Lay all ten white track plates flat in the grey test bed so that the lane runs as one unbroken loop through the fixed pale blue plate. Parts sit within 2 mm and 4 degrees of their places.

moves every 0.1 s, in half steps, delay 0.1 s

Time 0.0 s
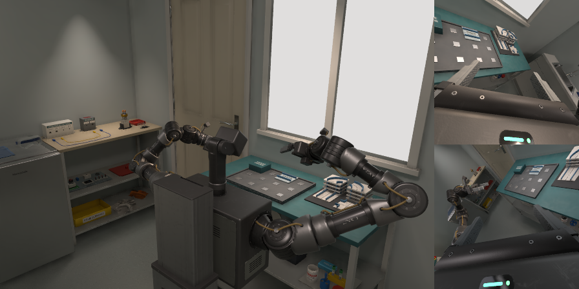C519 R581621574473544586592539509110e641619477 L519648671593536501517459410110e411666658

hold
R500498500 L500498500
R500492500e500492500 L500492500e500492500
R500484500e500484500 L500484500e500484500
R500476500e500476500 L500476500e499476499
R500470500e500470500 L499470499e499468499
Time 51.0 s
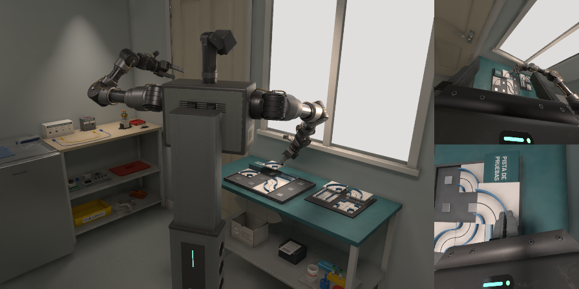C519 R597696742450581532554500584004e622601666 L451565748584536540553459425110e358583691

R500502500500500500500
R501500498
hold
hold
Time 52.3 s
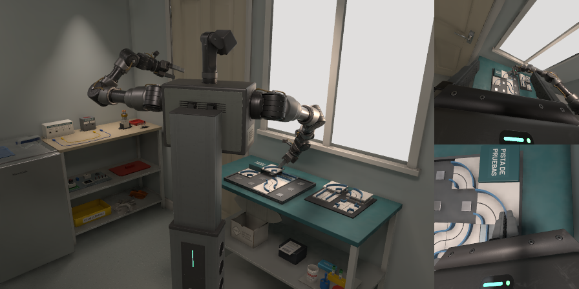C519 R597703743451581533554498584004e619607667 L451565748584536540553459425110e358583691

R500524500
R500514500
R501510498
hold
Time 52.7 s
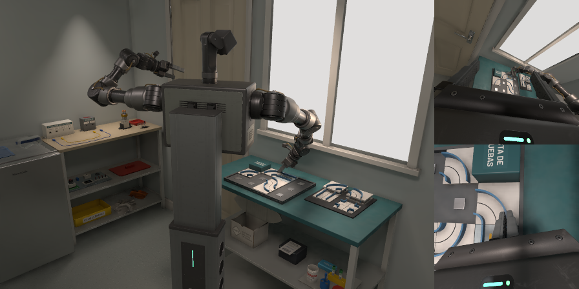C519 R597709743451581533554498584004e615613668 L451565748584536540553459425110e358583691

hold
hold
R500504500500500500511
hold
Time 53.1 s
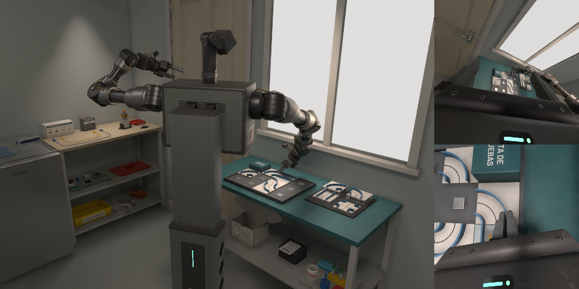C519 R597709743451580533554498584004e615613668 L451565748584536540553459425110e358583691

hold
hold
R500496500
R503482497500502500500
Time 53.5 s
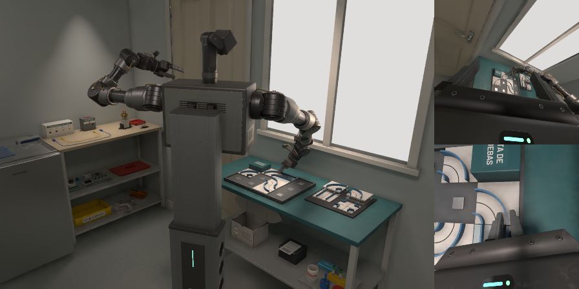C519 R597710743451580533554498584015e615613668 L451565748584536540553459425110e358583691

R510466490500504500500
R532458474500512500500
R554462456500520500507
R572468440500528500500
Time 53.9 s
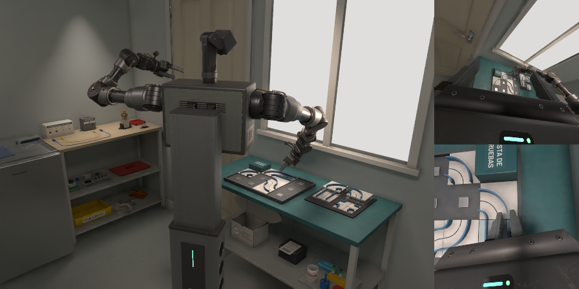C519 R601703739453581536559498581015e622607664 L451565748585536540552459425110e358583691

R582472428499532502500
R584476426499534502500
R586480426497534500500
R585482428498534499500
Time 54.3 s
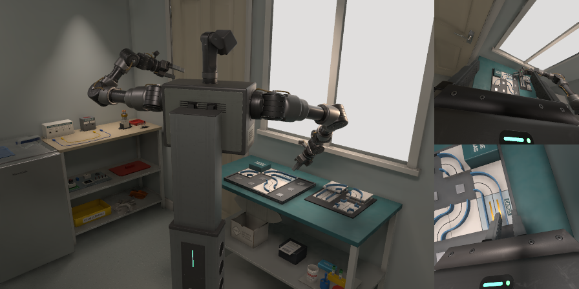C519 R618697724463581546576498564022e639600646 L451565748584536540552459425110e358583691

R585484428500534500500
R589488423499536502500
R589490423499534502500
R588492425500534500500
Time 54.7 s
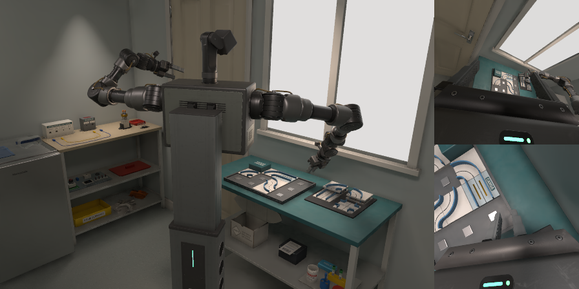C519 R637694708476581553590499543022e649596626 L451565748584536540552459425110e358583691

R588494425500534500500
R588496425499536502500e513480431
R589498423499536502500e509484435
R589502423498534499500
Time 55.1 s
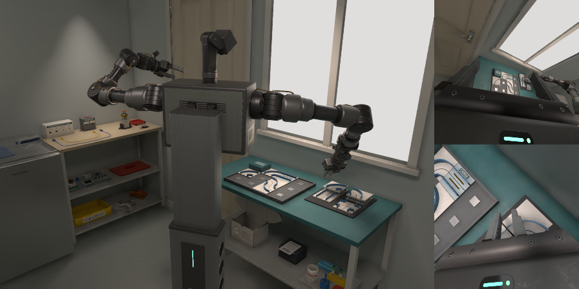C519 R655693692490581557598500518022e653593609 L451565748584536540552459425110e358583691

R590504421498534499500
R589504423499534502500
R587508422499536502500
R580510428500532500500
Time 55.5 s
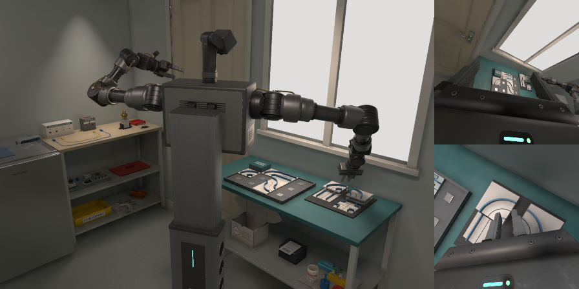C519 R675694676504582557600500493022e654591597 L451565748584536540553459425110e358582691

R573510436500528500500
R557514449500522500500
R540516463498518499500
R521518481
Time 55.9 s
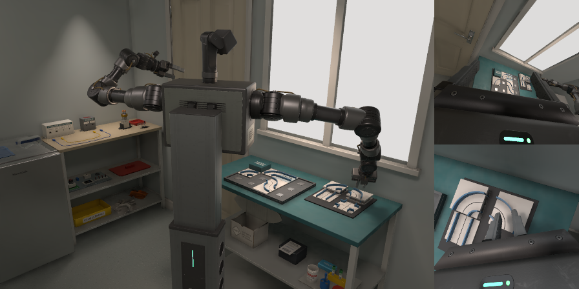C519 R688697663514582555597500474022e654591591 L451565748584536540553459425110e358582691

R508516494
R500510500500500500500
hold
hold
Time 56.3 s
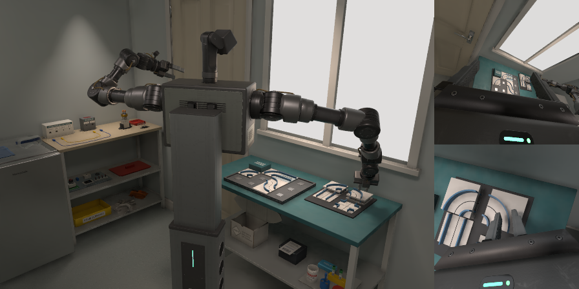C519 R690699662516582554596500472022e653593592 L451565748584536540553459425110e358582691

hold
hold
R500512500
R500524500
R500530500
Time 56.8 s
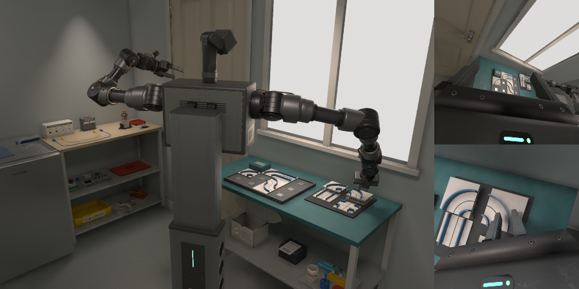C519 R690701662516582554596500472022e653594592 L451565748584536540553459425110e358582691

R500526500
R501520498
R498512499
hold
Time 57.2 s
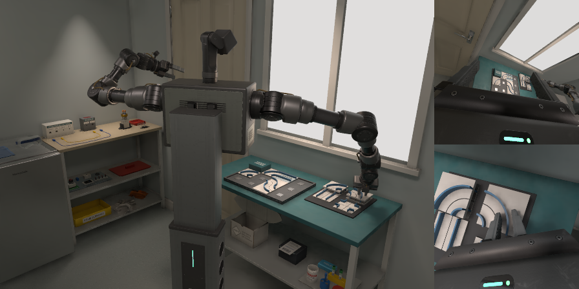C519 R690706662516582554596500472022e653598595 L451565748584536540553459425110e358582691

R500500500
R500500500500500500478
hold
hold
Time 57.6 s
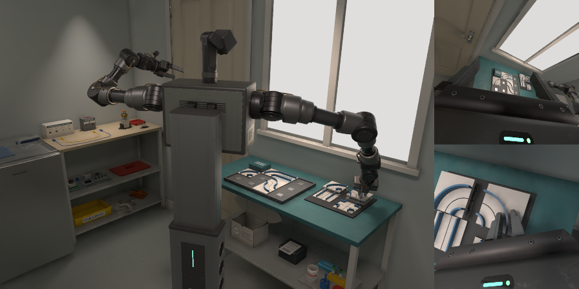C519 R690706662516582554596500472011e653598596 L451565748584536540553459425110e358582691

hold
hold
hold
R499482502
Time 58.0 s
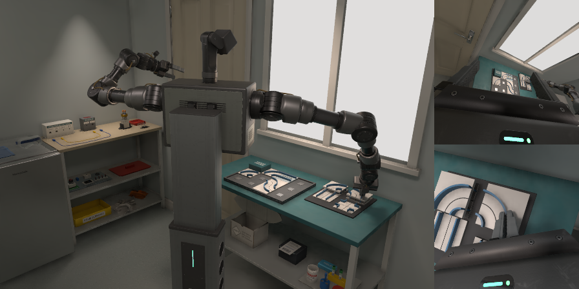C519 R690706662516582554596500472004e653598596 L451565748584536540553459425110e358582691

R495464503
R477450515
R452450530
R429458545
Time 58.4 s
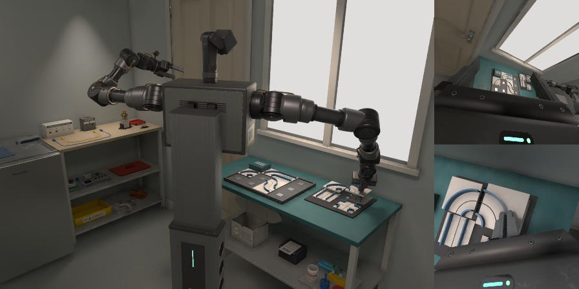C519 R687699664516582554596500472004e653594592 L451565748584536540553459425110e358582691

R416470552e503484505
R409480557e503492521
R408486559
R408492559
